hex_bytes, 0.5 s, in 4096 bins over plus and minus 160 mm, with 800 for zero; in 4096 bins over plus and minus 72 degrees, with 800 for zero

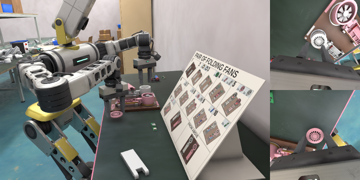R -100 370 787, -1 100 0, -83 0 -56, 57. L 38 316 1034, 0 100 0, -86 0 -51, 41. Base. Camera 1155, -2 33 94, 100 5 0

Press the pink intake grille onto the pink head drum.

7933F959680780878D8AE5465347E58087FFB4840F800800800
